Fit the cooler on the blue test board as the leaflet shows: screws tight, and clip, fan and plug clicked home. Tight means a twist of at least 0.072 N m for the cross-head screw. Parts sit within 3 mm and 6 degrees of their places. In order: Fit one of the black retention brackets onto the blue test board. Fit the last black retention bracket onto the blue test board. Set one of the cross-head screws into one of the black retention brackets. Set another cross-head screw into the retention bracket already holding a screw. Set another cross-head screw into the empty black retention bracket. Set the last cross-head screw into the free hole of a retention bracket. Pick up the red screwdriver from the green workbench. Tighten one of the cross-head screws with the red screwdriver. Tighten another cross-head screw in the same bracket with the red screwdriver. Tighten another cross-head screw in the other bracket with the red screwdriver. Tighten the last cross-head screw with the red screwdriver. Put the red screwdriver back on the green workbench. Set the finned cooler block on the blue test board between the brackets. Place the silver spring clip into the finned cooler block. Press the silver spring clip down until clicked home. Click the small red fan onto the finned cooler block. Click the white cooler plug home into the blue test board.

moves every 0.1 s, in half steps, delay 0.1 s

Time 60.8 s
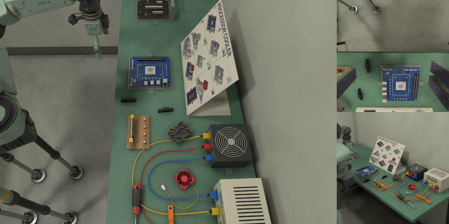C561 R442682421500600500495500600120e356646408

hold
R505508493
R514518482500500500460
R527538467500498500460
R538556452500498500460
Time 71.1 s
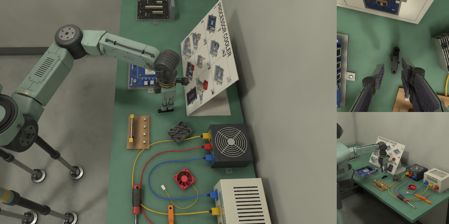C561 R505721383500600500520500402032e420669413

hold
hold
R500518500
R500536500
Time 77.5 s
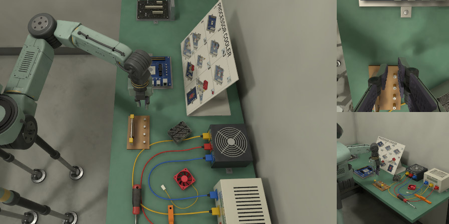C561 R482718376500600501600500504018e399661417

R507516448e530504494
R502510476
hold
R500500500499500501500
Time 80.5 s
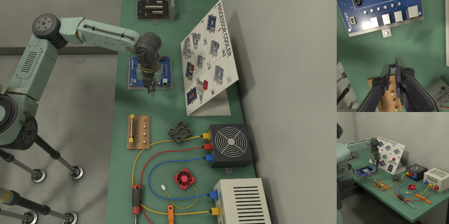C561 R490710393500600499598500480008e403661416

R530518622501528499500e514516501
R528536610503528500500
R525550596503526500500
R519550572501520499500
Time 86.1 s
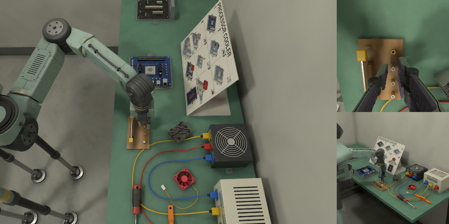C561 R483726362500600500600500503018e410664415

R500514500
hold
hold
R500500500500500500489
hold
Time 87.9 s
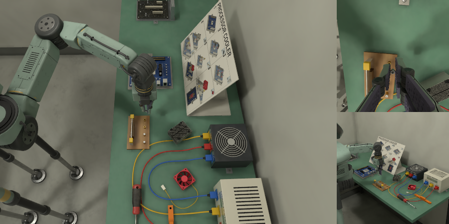C561 R486713375500600500599500513008e406660415

R520488614500478500500e481498503
R522498618500480500500e487506504
R520502620503480500500e494506503
R519504618503480500500e501508501
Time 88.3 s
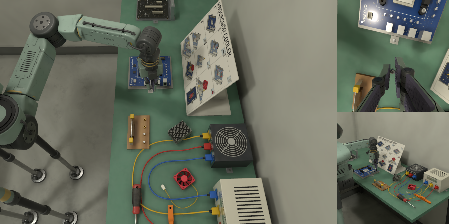C561 R490710399500600499596500528008e402659416

R522506616501478499500e513506499
R523516617501478499500e520510498
R522526616503478500500e526520498
R519538604503480500500e527522497
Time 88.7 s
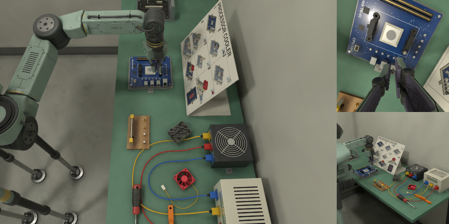C561 R494712423500600499591501542008e404661416

R517546593501480499500
R514540566501486499500
R509530543503492500500
R505516517503496500500
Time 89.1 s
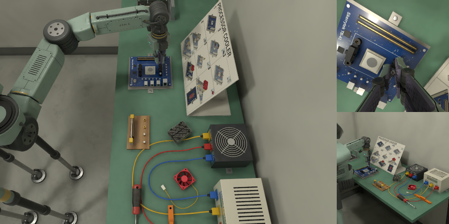C561 R497720440500600499585501553008e410666415

hold
hold
hold
hold
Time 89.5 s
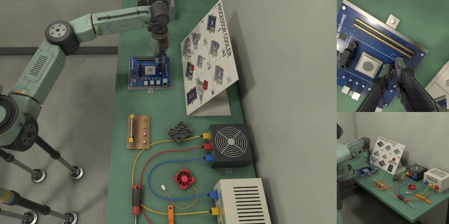C561 R497722442500600500584500554008e411667415

R500502500
R500506500
R500508500
R500510500
R500512500
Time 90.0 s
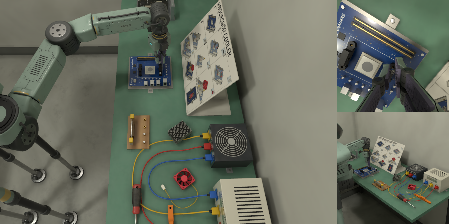C561 R497723442500600500584500554008e411668415

R500512500
R500512500
R500512500
R500512500
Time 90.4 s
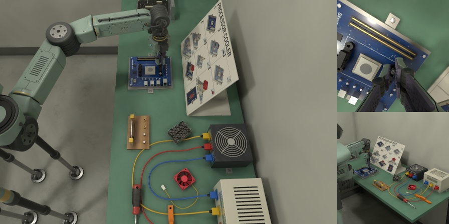C561 R497725442500600500584500554008e411669416

R500508500
R500500500
hold
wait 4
R500500500500500500507
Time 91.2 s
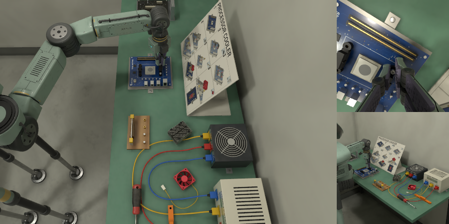C561 R497726442500600500584500554008e411670416

hold
hold
hold
hold
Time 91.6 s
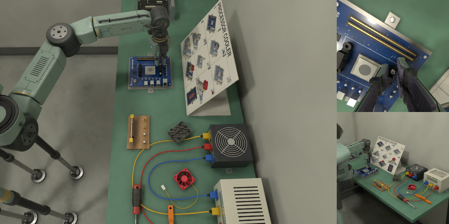C561 R497726442500600500584500554015e411670416

hold
R499482496500500500503
R498464486500502500500
R492456453500508500500
R487462417500516500500e469476504
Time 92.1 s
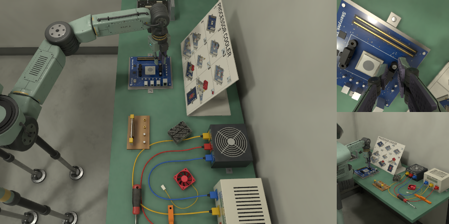C561 R497721440500600500585500553018e410668416

R484472393500520500500e464480505
R481484384500520500500e471486504
R481496379499520501500e479494503
R482502376499522501500e490494501
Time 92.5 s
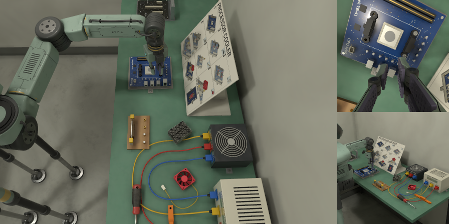C561 R494716418501600501591499541018e404664417

R482504376499522501500e497496500
R481504379497520500500e504498499
R481504379497520500500e511500498
R482506376499522501500e523500495
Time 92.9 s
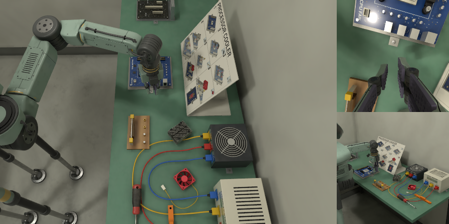C561 R490717393501600501596499527018e402663417

R482512376499522501500e533498492
R483516380499520501500e536500492
R484520387497518500500e542504489
R485522397497518500500e542506489
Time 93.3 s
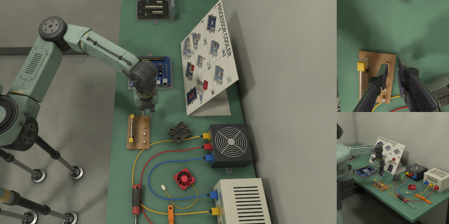C561 R486719368500600501599500512018e408663415

R488520424499514501500
R492516450499510501500
R497508476
hold
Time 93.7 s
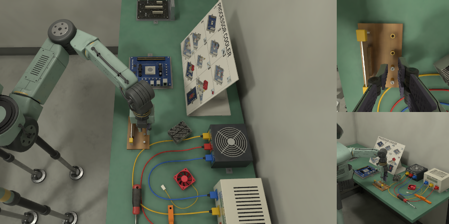C561 R484723353500600501600500503018e416664413

hold
hold
R500512500
R500522500
R500526500
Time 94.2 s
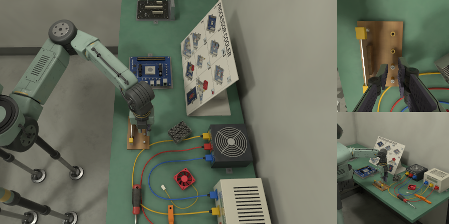C561 R484724353500600500600500503018e416664413

R500522500
hold
R500504500
hold
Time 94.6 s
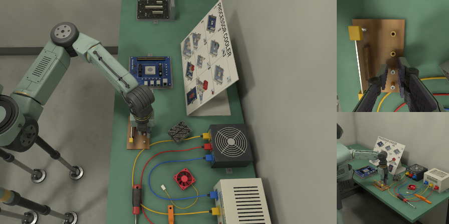C561 R484728353500600500600500503018e416667414

R500500500500500500489
hold
hold
hold
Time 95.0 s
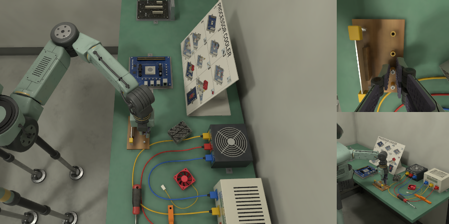C561 R484728353500600500600500503008e416667414

hold
hold
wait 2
R501480501e499486499
R500458508500498500500e493476498
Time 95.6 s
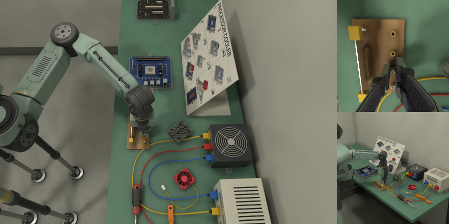C561 R484728353500600500600500503008e416667414

R496436537500492500500e473470503
R491430568500486500500e447470510
R490440596500482500500e436476513
R488454611500480500500e427486515
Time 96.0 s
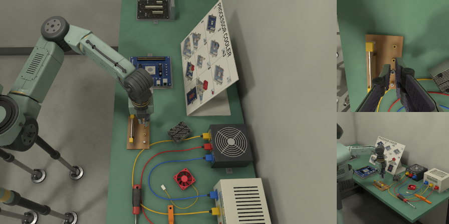C561 R483715363500600500600500510008e411661414

R486476621500480500500e433498513
R486490627500480500500e437508511
R486500624501480501500e446510509
R487502625501478501500e456506505
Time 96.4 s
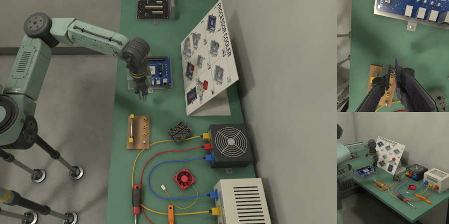C561 R480710388500600499597500524008e396661417

R486502627501478501500e460506504
R486504624500480500500e470508503
R487514623501480499500e476512503
R487526623503480500500e484518504
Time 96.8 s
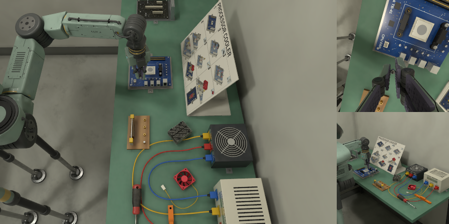C561 R477711414500600499592501539008e388662418

R488538614503480500500e493520504
R490544601503480500500e497520503
R492540575501486499500
R496528547501492499500
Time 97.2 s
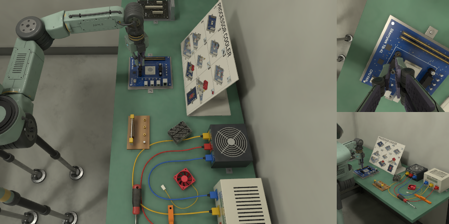C561 R474719437500600499586501552008e386666419

R500516521503496500500
hold
hold
hold
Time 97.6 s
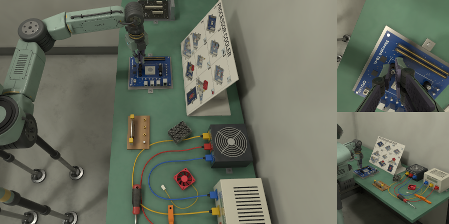C561 R474722441500600500584500554008e386669419

hold
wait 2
R500502500
R500506500
R500510500
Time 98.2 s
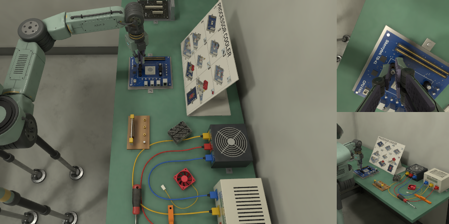C561 R474722441500600500584500554008e386669419

R500512500
R500512500
R500512500
R500512500
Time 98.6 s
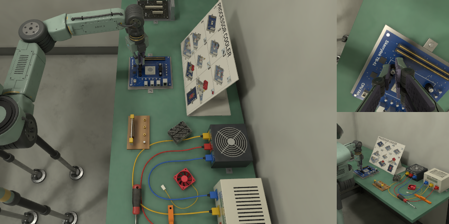C561 R474724441500600500584500554008e386670419

R500512500
R500510500
R500500500
hold
hold
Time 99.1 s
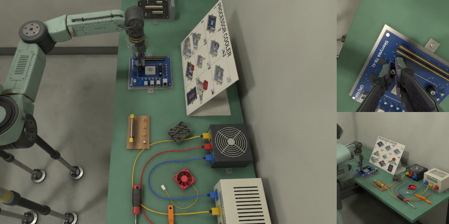C561 R474726441500600500584500554008e386671419

hold
hold
hold
R500500500500500500507
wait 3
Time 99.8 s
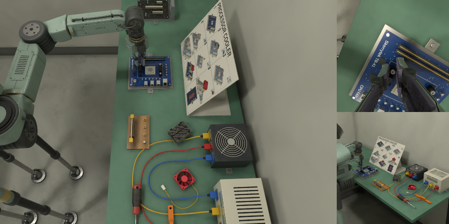C561 R474726441500600500584500554015e386671419

hold
hold
R502480493500500500503
R501460480500502500500
R507454442500508500500
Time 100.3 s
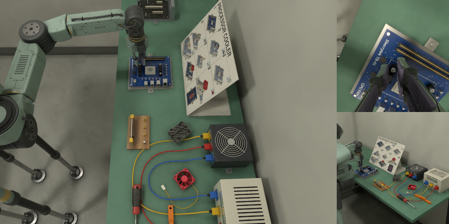C561 R474723440500600500584500553017e386671419

R509464406500516500500e497478497
R512476380500520500500e503480497
R512486370499520501500e509484498
R513496366497520500500e523492498
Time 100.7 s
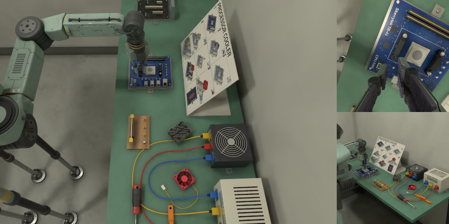C561 R476717420500600501590499544018e386666419

R514502368499520501500e531496499
R515504365499520501500e541498498
R515504365497520500500e550498495
R514504368497520500500e554496494
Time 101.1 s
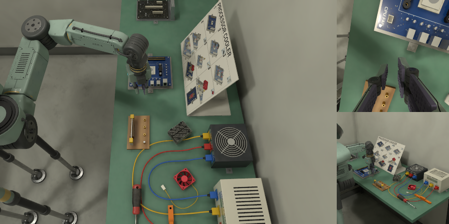C561 R479717392500600501595500531018e392665418

R513506366497520500500e568496489
R513510369500520500500e576496485
R514514368500520500500e584498480
R513520377500520500500e583498475
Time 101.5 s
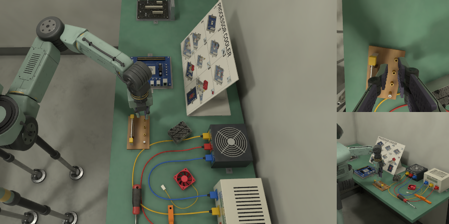C561 R482718365500600501599500516018e405664416

R512524386497518500500e582504471
R510520413497514500500
R507516442497510500500
R503508473
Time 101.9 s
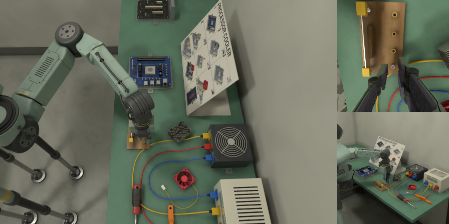C561 R484722343500600500600500505018e422664411

hold
R500500500500500500500
hold
R501502501
R500510500
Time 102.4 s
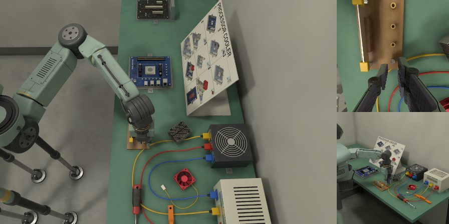C561 R484723341500600500600500503018e425665409

R500520500
R500524500
R500522500
R500512500
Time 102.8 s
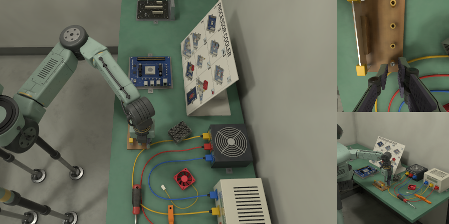C561 R484727341500600500600500503018e425667410

hold
hold
R500500500500500500489
hold
hold
